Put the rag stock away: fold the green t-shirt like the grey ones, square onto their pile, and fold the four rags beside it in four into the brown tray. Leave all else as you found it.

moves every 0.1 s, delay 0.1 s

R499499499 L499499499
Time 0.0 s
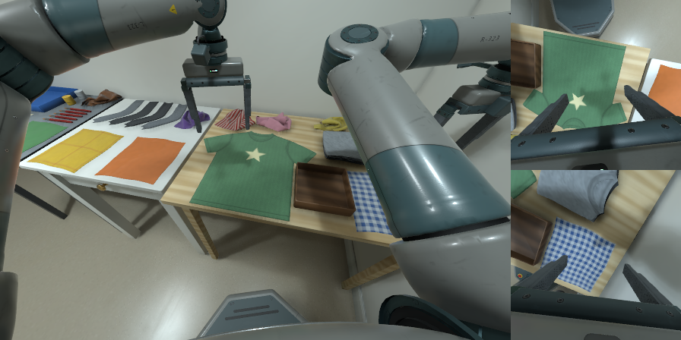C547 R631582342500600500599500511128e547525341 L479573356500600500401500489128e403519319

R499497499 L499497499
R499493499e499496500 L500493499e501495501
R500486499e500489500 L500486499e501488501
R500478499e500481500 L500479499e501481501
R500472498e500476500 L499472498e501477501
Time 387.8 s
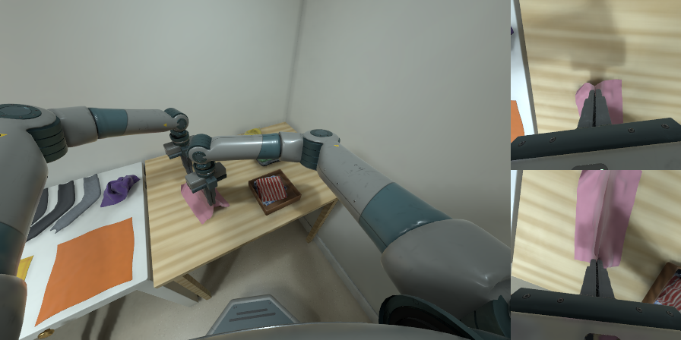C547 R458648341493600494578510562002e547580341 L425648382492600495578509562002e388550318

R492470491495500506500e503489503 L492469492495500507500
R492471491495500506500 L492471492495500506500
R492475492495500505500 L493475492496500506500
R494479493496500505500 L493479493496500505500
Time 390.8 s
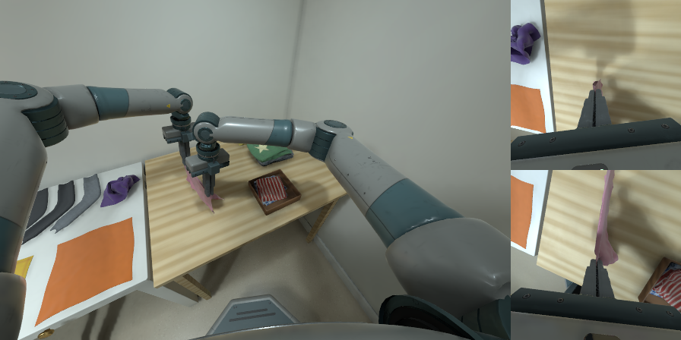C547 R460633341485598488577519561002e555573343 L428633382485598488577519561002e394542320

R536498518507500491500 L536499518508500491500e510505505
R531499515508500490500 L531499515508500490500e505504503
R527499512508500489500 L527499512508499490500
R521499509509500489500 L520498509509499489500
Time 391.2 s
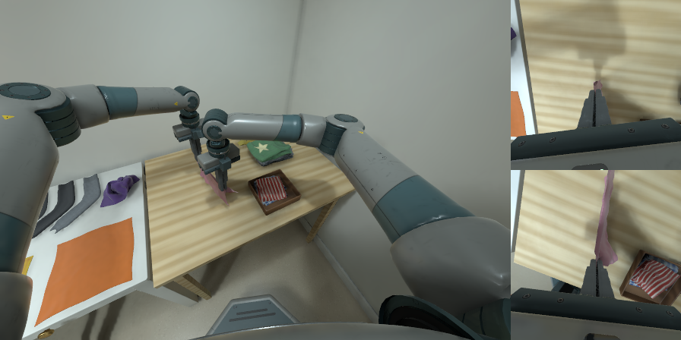C547 R472633348495600496578507562002e560569344 L440633388495600496578507562002e397543322

R515499506509500489500 L515499506509500489500
R507501502509500489500 L507501502509500489500
R501505498509500489500 L502505498509500488500
R494513494509500488500 L494513494509500488500
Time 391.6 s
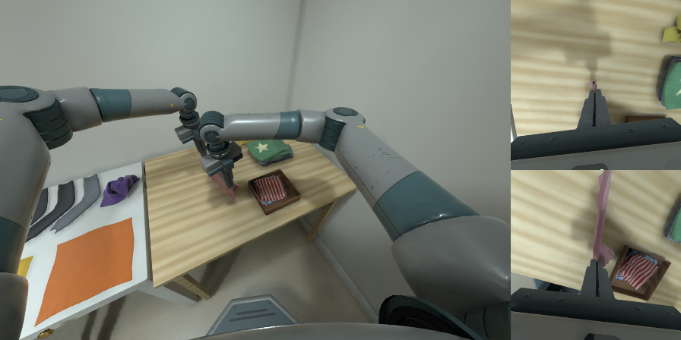C547 R478633351507600506578490562002e557565345 L445633391507600506578491562002e392544320

R490519491509500488500 L489519490509500488500
R486521487509500489500 L485521488509500489500
R485519486509500490500e456503492 L484519486509500489500
R483515485508500490500e455494491 L484515485508500490500
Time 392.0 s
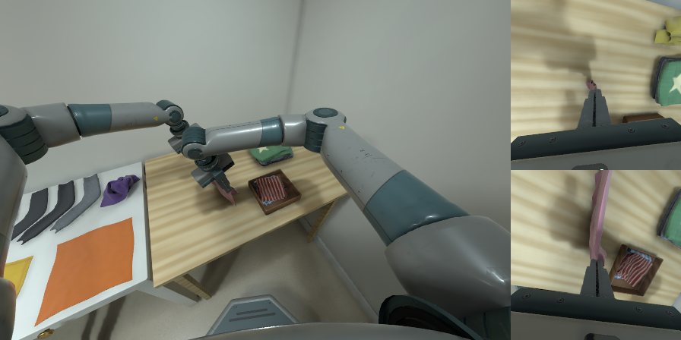C547 R475639348521596516575473560002e545566343 L443639389520597516575474560002e380549312

R483513484507500491500e452490489 L483513484507500491500
R482512484506500493500e459493489 L482512484506500493500
R482513483 L482513484504500495500
R483516484502500498500 L483516485
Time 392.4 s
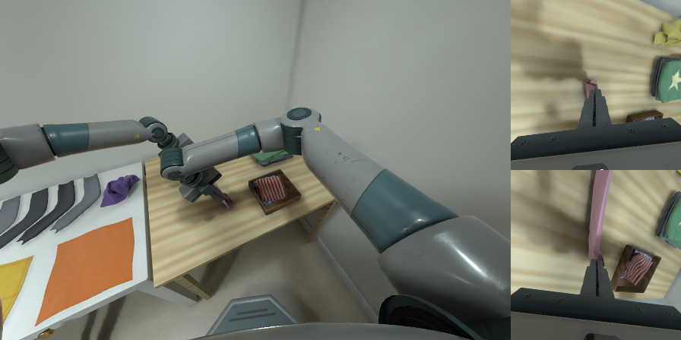C547 R469644344532592524572460557002e530564340 L437644384531592524572461558002e368555302

R484518485 L484518485
R484520485 L484520486
R484521486 L484520485
R484521485 L483521485
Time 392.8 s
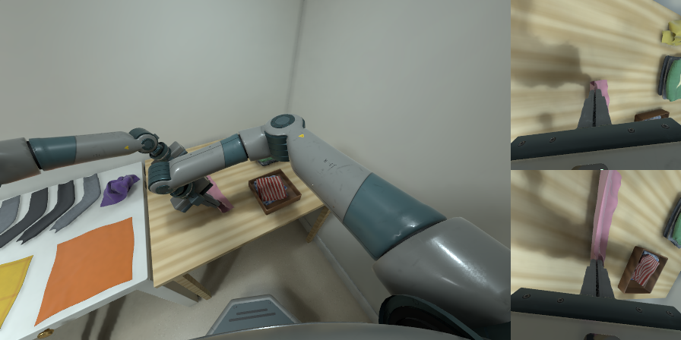C547 R463650339534591526571458556002e521567337 L431650379533591526571458557002e362558297

R484520485 L483520485
R484519485 L485519486
R485517486 L486517487
R488515489 L488514489e496505494
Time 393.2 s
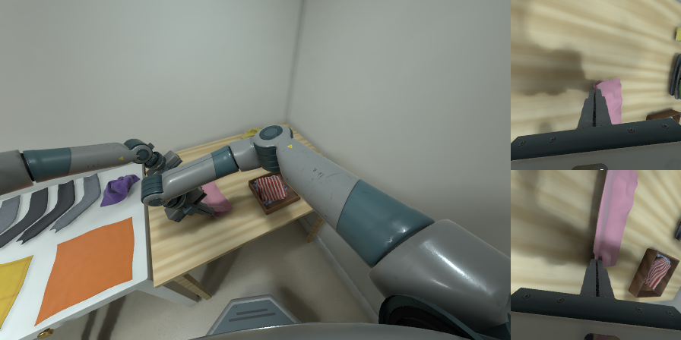C547 R457657334533591526571458556002e515573333 L425657375533591526571458557002e359562292

R490512490 L489512490
R493508493 L492508492
R496505494 L495505494
R498502497 L498502497
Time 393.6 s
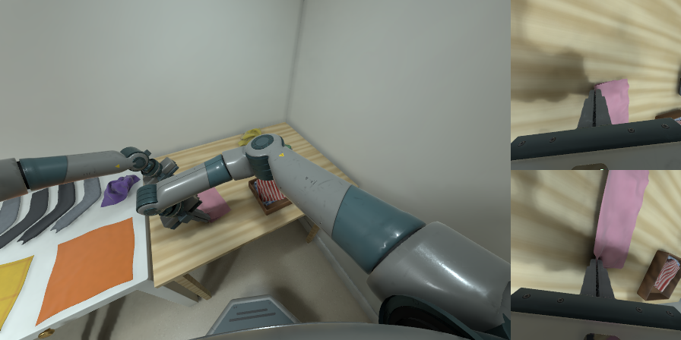C547 R453662331533591526571458556002e510577330 L421663371533591526571458557002e357564289

R500501498
hold
hold
hold
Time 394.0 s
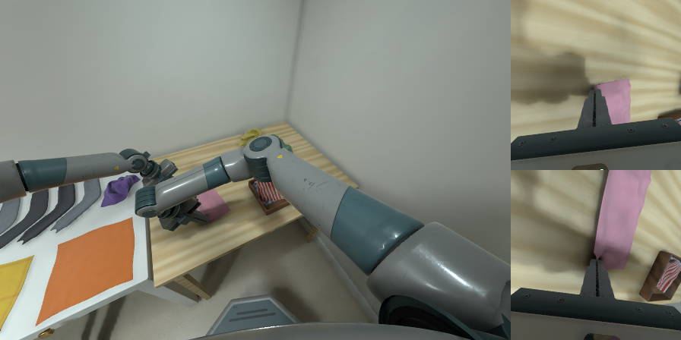C547 R452663330533591526571458556002e510578329 L420663371533591526571458557002e357564289

R501499499500500500518 L501498499500500500518
hold
hold
hold
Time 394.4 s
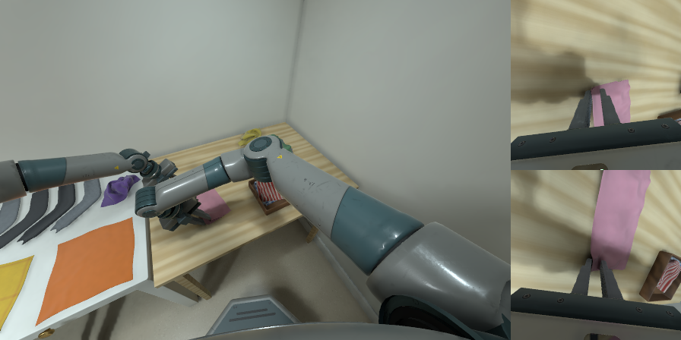C547 R452663330533591526571458556020e510578329 L420663371533591525571458557020e357564289

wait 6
R499497497 L500498498501500500500
R497496495 L498496496
R493493492 L494493493
R492490491 L491490491
R493484493500499502500 L491484491500502502500
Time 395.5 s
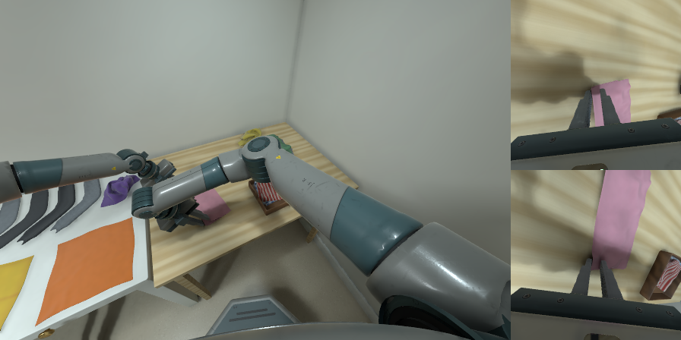C547 R450662329533591526571458556020e508577329 L418662369533591526571458557020e355564287

R497478496498498503500 L493478492500504505500
R501471500495496507500 L494471494498507510500
R505467503492494510500e532481521 L496468495496510514500
R507471505490492511500e538484522 L499471496496513515500
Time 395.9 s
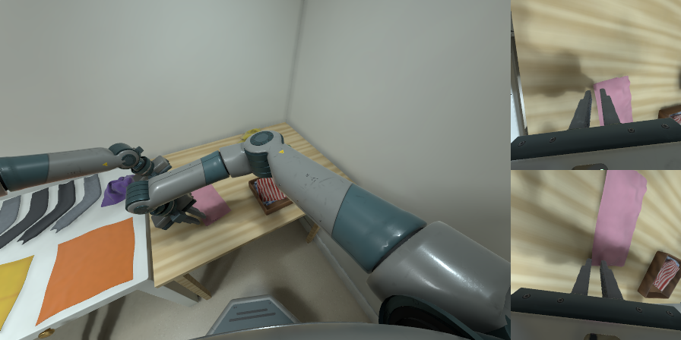C547 R449655328528593524571463560020e510574330 L416655367528593524576463553020e354560285

R509477506490491511500e538487520 L500477496496515514500
R509485508491489509500e536494516 L502484495496515511500
R510489510492488508500 L502488495497515509500
R512491514493486508500 L503491495497516508500
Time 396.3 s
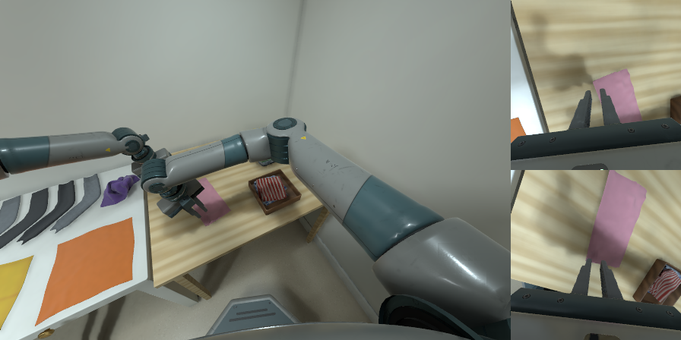C547 R451647330514598516567479571020e523569337 L415647366517597516589478540020e356553290

R514492517493485508500 L504492494497517507500
R517493521494483507500 L506493493497517506500
R518494523494482507500 L507493493496518505500
R519495526495480507500 L507494492496518504500
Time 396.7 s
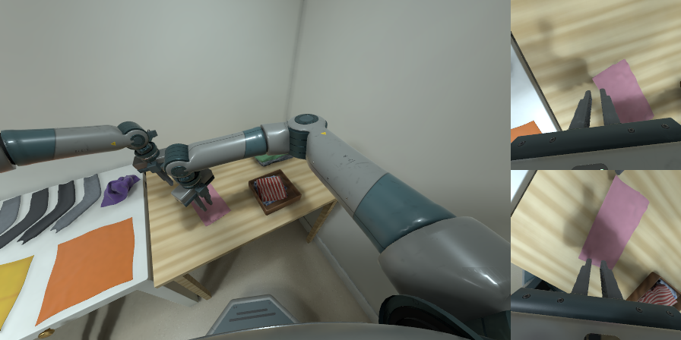C547 R456645336503600509554491584020e536568341 L416645364512599510597486522020e359550293

R520495527496479506500 L508495493496519503500e509495510
R521497528497478506500 L509496492497518501500
R521497528498479505500 L509497493497518501500
R519498526499481504500 L508498493497515500500
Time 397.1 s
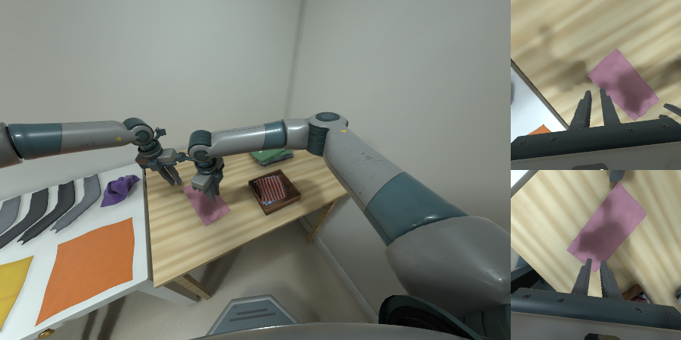C547 R462644346494600504532498595020e550568344 L419644362510599504599490501020e362548296

R516498522499484503500 L508498494498513500500
R512498516500488503500 L507499495499510499500
R509499511500492502500 L505499496499507499500
R506499505
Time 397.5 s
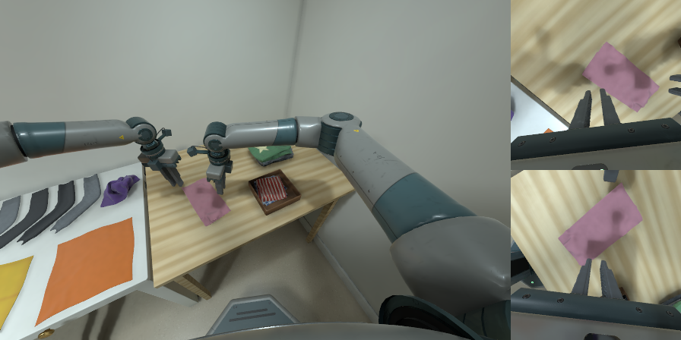C547 R467644353490599501514500599020e558569344 L421644360511599500598489486020e363548297

R503499502
R502499500500499500500
hold
hold
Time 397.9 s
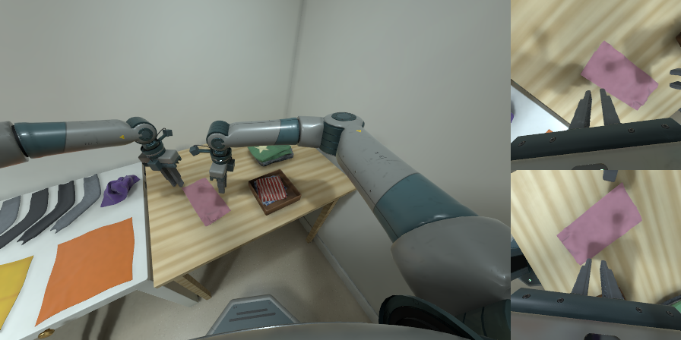C547 R468644354489599501511500599020e560569344 L421644360511599499598489485020e363549298

hold
R500499500501500500522 L502499498501502500520
R500499501501499500500 L502499497501504500500
R499499501500497500500 L503499496502507500500
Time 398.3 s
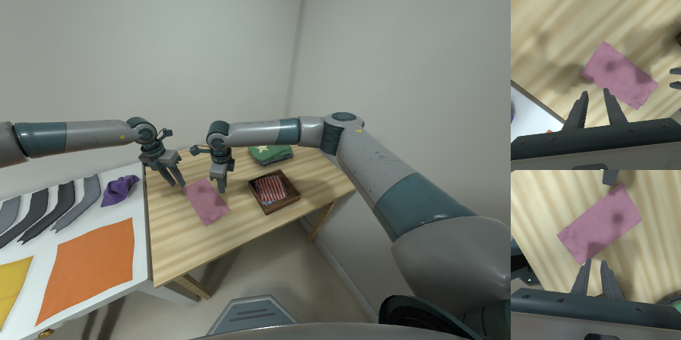C547 R468644354489599501511500599038e560569344 L421644360511599499598489483040e363549298

R499499502500495501500 L503498495502510500500
R499500503500494501500 L504499494503514499500
R499500504500493501500 L505499493503516499500
R498501506500492501500 L506500492504519498500
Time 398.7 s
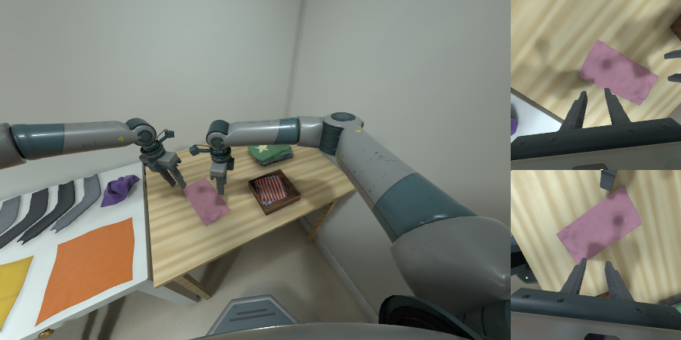C547 R468644356489599500506500600042e559569344 L422644359512599500595489471040e362549297

R496501506500490501500 L507499491504521498500
R496502507500489501500 L507500490505522498500
R495501506500488501500 L509500490505522498500e496501495
R496502507500488501500e492499500 L509501491505521499500
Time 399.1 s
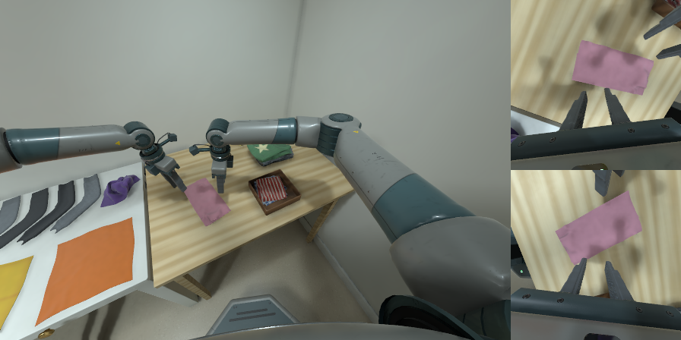C547 R466644358488599499494501600042e558569344 L424644356514599502585489448040e360550294

R495502506501488501500 L509501491505520499500
R496502507501489501500 L509501492505518499500
R495503505500489501500 L508503491505517499500
R495503505500490501500 L508503492505515499500
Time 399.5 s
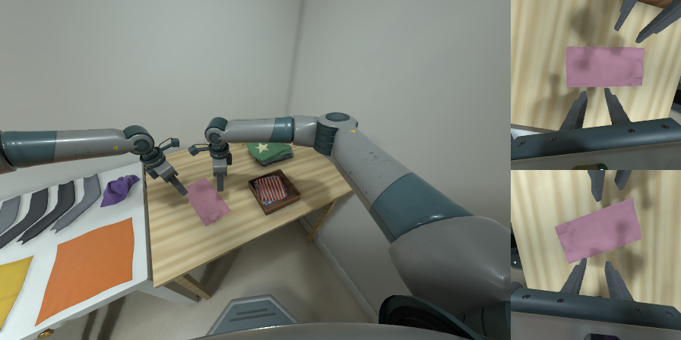C547 R464645361487599497480500598042e556569344 L427645353516599505570492429040e359549293

R495503505500490501500 L509502493505514499500
R495503504500490501500 L509503494505512499500
R496503504500490501500 L509503494504510499500
R496503503500490501500 L508504495504508499500
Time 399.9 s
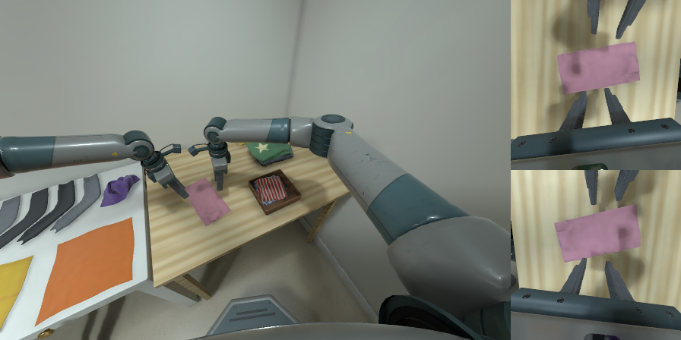C547 R462647362487599495468501595042e553570344 L429646351518598508558496418040e358551292

R496504503500491501500 L508504495504507499500
R495504502500491502500 L508505496504506499500
R495504502500491502500 L508505497503505499500
R496504501500491501500 L508506498503503500500
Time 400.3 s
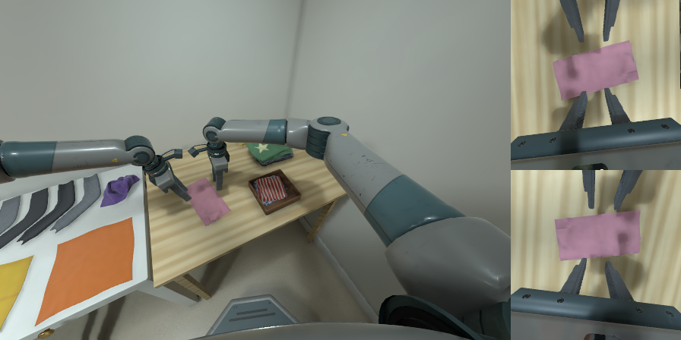C547 R460648364486599493458500591042e551571344 L432648350520597511551499414040e357552291

R496504501500492501500 L508507498503501500500
R496504501500492501500 L508510498502499499500
R496504501500492501500 L508514499502497499500
R495505500500493501500 L508518500501496499500
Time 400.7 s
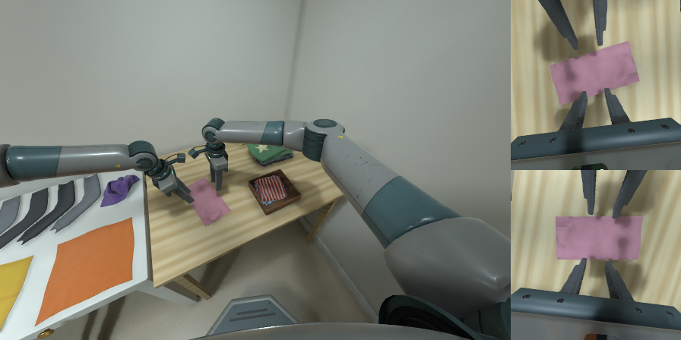C547 R459650365486599491449500586042e549573343 L434651349521597513550501413040e358554291

R495505499500494501500 L508520500501495499500
R496505498500495501500 L507520500501494499500
R497504498500495501500 L506519500501493499500
R498503498500496500500 L506516500501494499500
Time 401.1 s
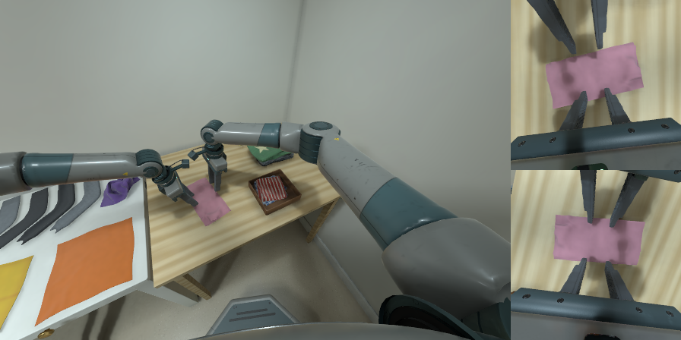C547 R457652364486598490443500582042e546574342 L436658350521596515555501416040e359559293

R498502499500497500500 L505513500501495499500
R499501499500498500500 L504509500500496499500
R499500499 L502506500500497499500
hold
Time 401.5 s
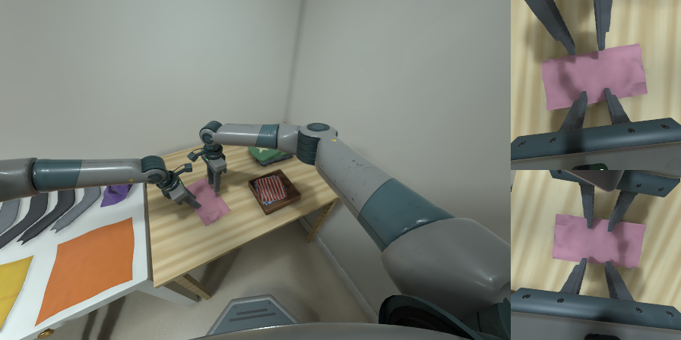C547 R456653364486598489440500580042e545575342 L438663350522596517560500420040e360563293

hold
L501499499
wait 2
L501500499
hold
L502501500
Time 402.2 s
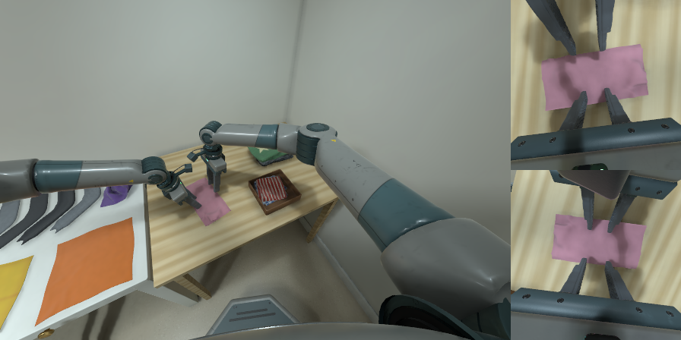C547 R456653364486598489440500580042e544575342 L438663350522596517561500420040e360563293

L502501500
L502501500
L501501499
hold
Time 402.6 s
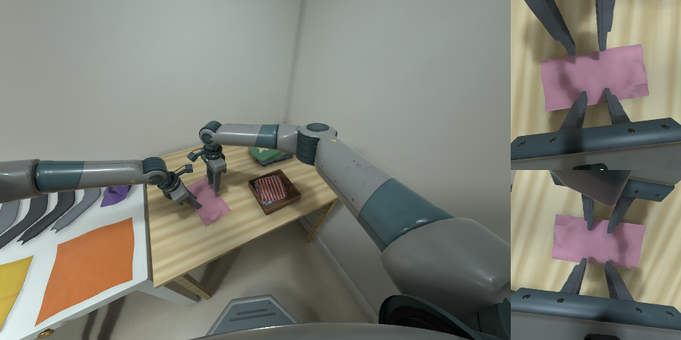C547 R456653364486598489440500580042e544575342 L438664350522596517561500420040e360564294

L501500499
hold
L502500500
hold
hold
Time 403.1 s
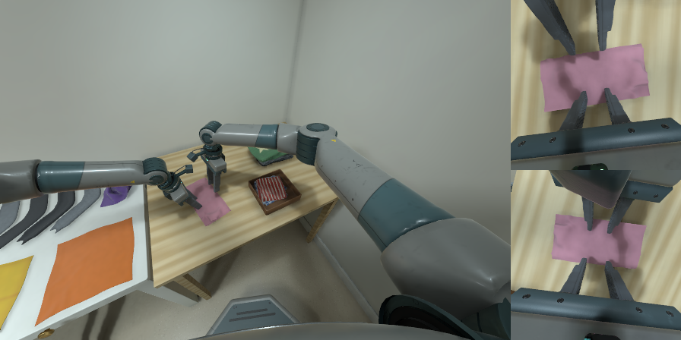C547 R456653364486598489440500580042e544575342 L438665350522596517561500420040e360564294

L501500499
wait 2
L501500499500500500494
L501501499
L501501499500500500494
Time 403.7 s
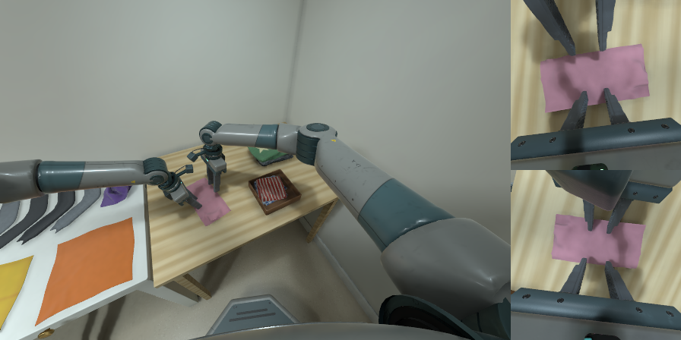C547 R456653364486598489440500580042e544575342 L438665351522596517561500420034e360564294

hold
L501501499500500501494
hold
L501501499500500500494
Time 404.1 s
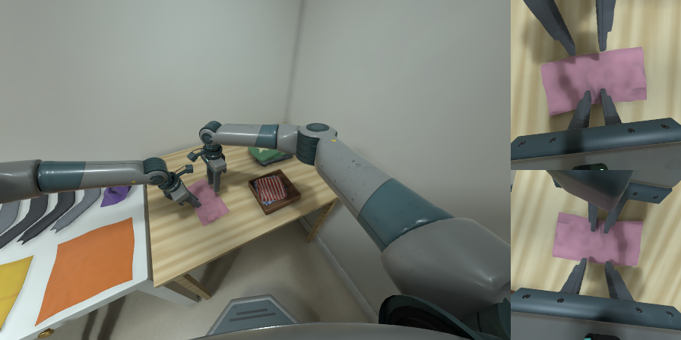C547 R456653364486598489440500580042e544575342 L438665351522596517561500420023e360564294

hold
L501502499500500500494
hold
L501501499500500501496
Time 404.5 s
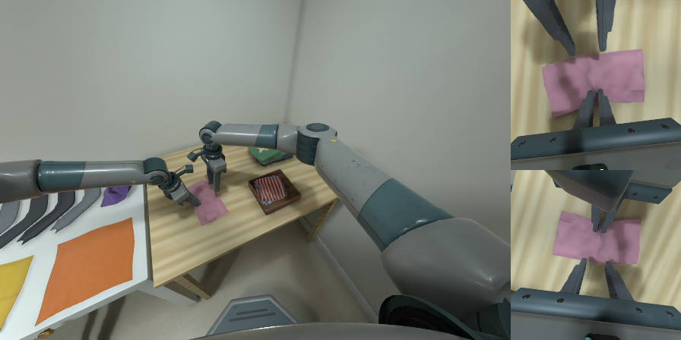C547 R456653364486598489440500580042e544575342 L438665351522596517561500420011e360564294

hold
L500501499500500500497
hold
L501502499
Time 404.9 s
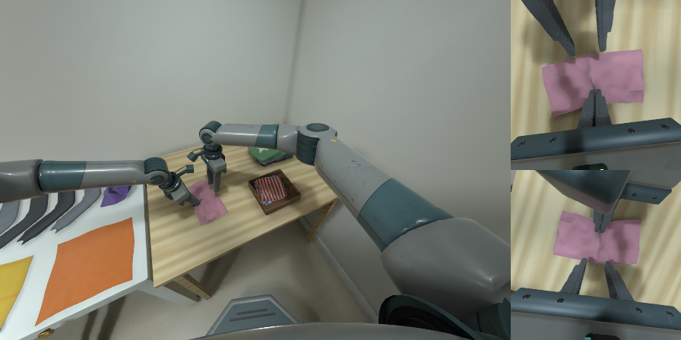C547 R456653365486598489440500580042e544575342 L438665351522596517560500420002e361564294

R501499499
L501501499
L500501499500500500504
hold
L501502499
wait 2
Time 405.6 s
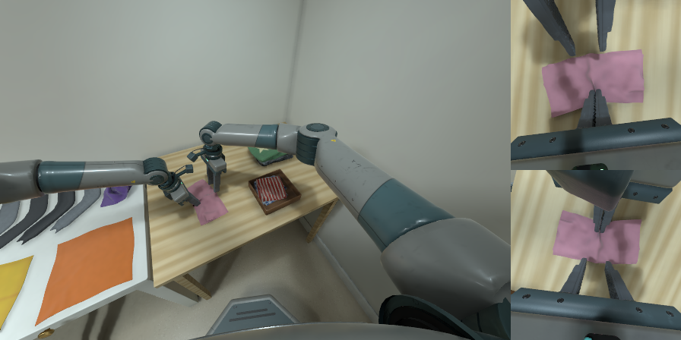C547 R456653365486598489440500580042e544575342 L438665351522596517561500420002e360564294

L500501499
hold
hold
L501502499
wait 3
L500501499
hold
hold
L501499499
L501498499
L501495500
L501491500
L501486500
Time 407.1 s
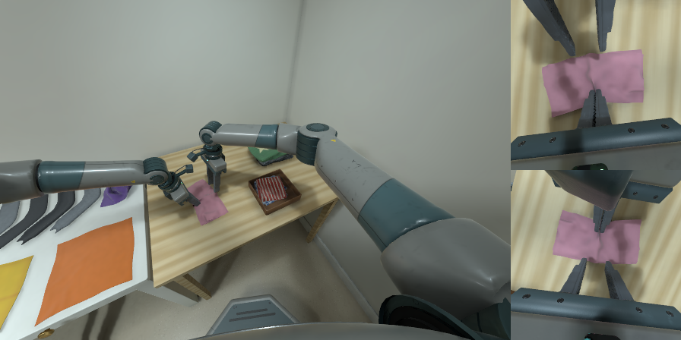C547 R456653364486598489440500580042e544575342 L438664351522596517561500420002e360564294

L501483499500500501500
L501484499
L501486499
L501489500
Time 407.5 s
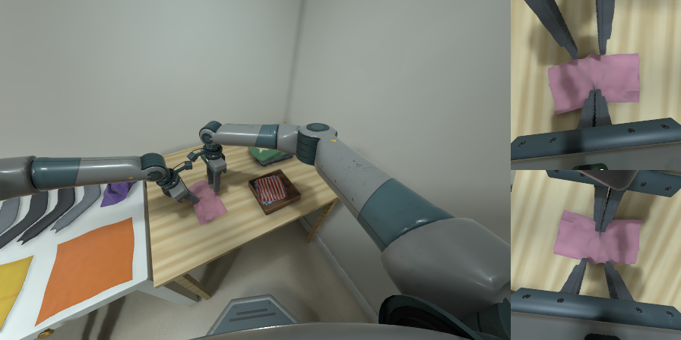C547 R456653364486598489440500580042e545575342 L438660351522596517561501420002e360562294

L501492500
hold
L501497499500499500500
hold
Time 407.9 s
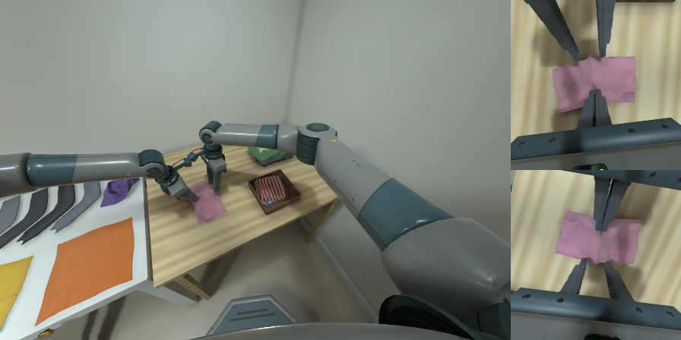C547 R456653364486598489440500580042e545575342 L438657351521596517561500420002e360560293

hold
hold
R501500499
R500502498500499501500
R499505498
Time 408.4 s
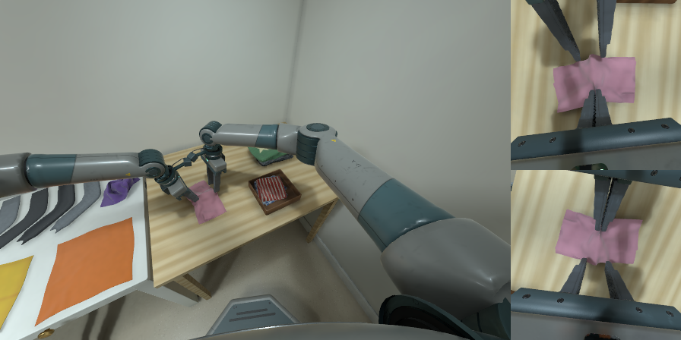C547 R456653364486598489440500580042e545575342 L438657351521596517561500421002e359560293

R498508498500499501500
R497511498499499501500
R497513497499498502500
R497513497499498502500
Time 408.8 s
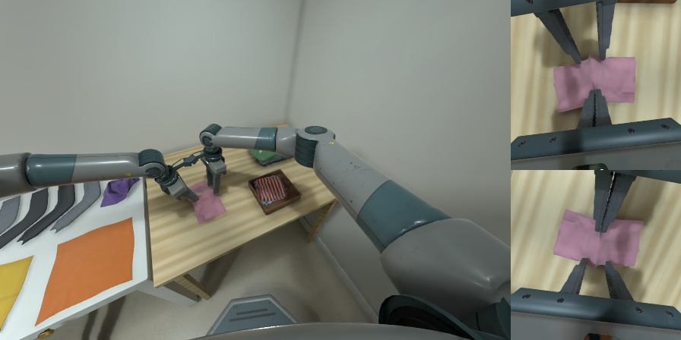C547 R454657364485598488438500579042e544577341 L438657351521596517561500421002e359560293

R498511497
R498508498499499501500 L501499499
R499506498
hold
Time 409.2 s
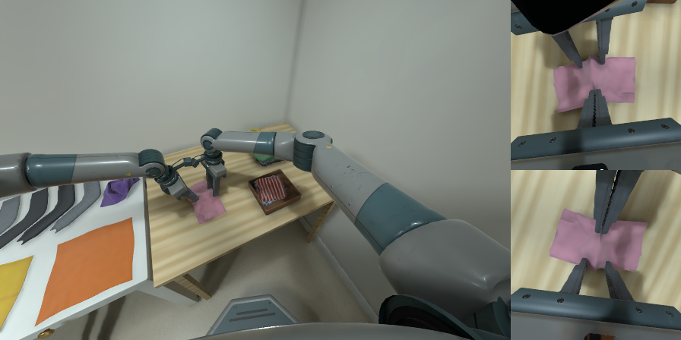C547 R453661363484598487437500578042e543581340 L438657351521596517561500421002e359560293

hold
hold
R501499499501500500494
hold
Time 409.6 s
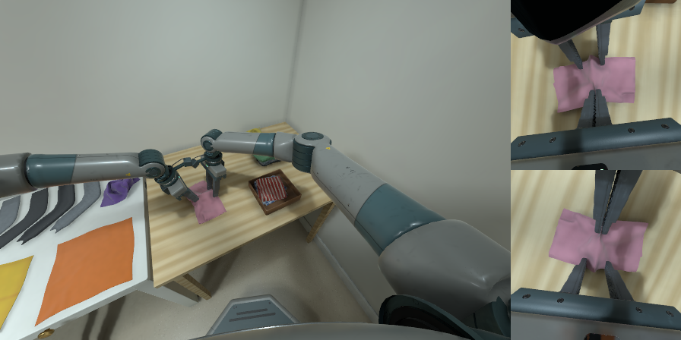C547 R453661363483598486437500578040e542581340 L438657351521596517561500421002e359560293

R501499499500500500494
hold
R501498499500500500494
hold
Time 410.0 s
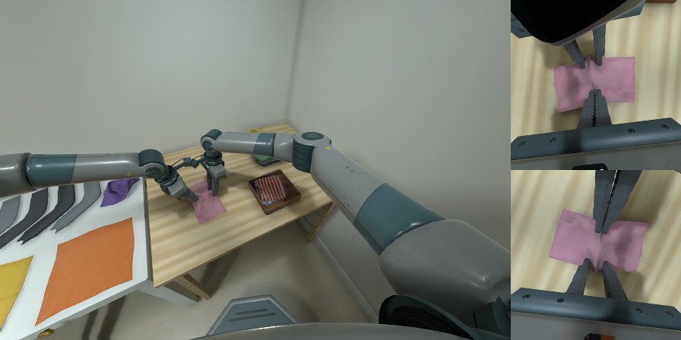C547 R453661363484598487437500578024e542581340 L438657351521596517561500421002e359560293

R501498499500500500494
hold
R501499499500500501494
hold
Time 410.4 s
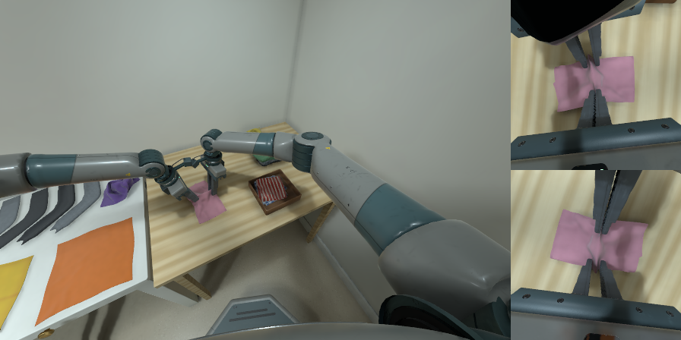C547 R453661363484598487437500578012e542581340 L438657351521596517561500421002e359560293

R502499499500500500496
R502499499500500500500
R501499499500500500497
hold
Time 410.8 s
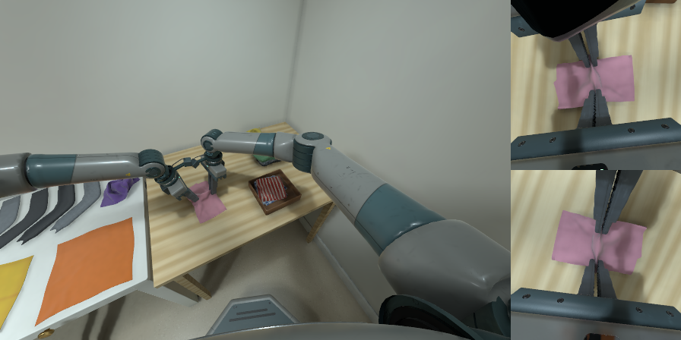C547 R453661363483598487437500578003e542581340 L438657351521596517561500421002e359560293

hold
hold
R501499499500500500497
hold
hold
R501499499500500500504
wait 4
R501495499 L501496499
R501491499501500500500 L501493499
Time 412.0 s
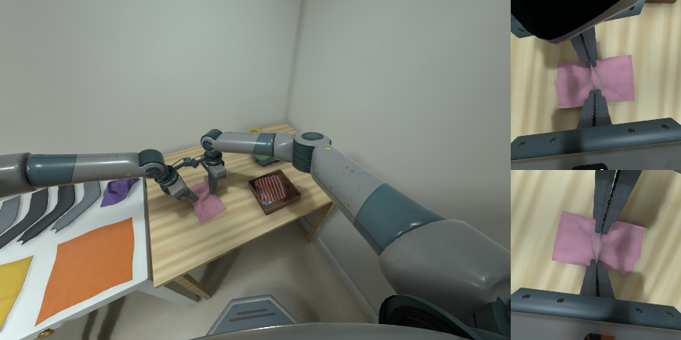C547 R453661363483598486437500578003e542581340 L438657351521596517561500421002e359560293

R502484500 L501487499
R503478500 L502482500500499500500
R504471500501500499500 L504475500500499499500
R506466501e503479505 L506471500500499499500e500485501
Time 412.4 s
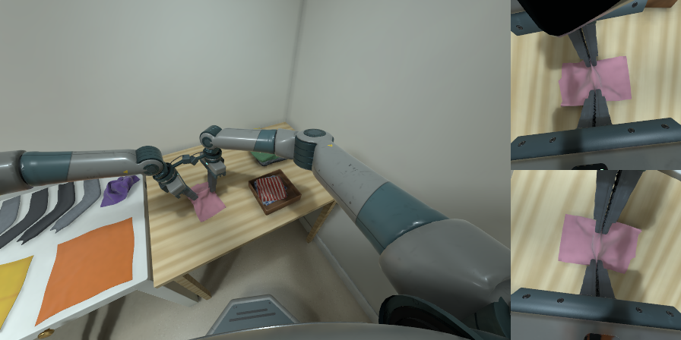C547 R453656363484598487437499578003e543579341 L438653351521596517562500421002e359559293

R508463501e504476506 L507468501501499499500e501483501
R510463502500500499500 L509467502
R514463502500501499500 L513467504500500499500
R519465504501502499500 L518467505500501499500
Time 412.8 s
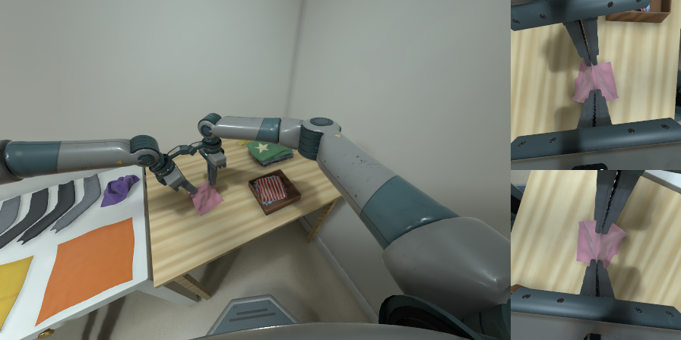C547 R456644364485598488437500578003e546572343 L440642352522596518563500422002e359554293

R526467505501503499500 L524468508500503499500
R531469507500503499500 L530469509500504499500
R536471509500504499500 L534471511500505500500
R538474511500504499500 L537474513501505500500e525487525
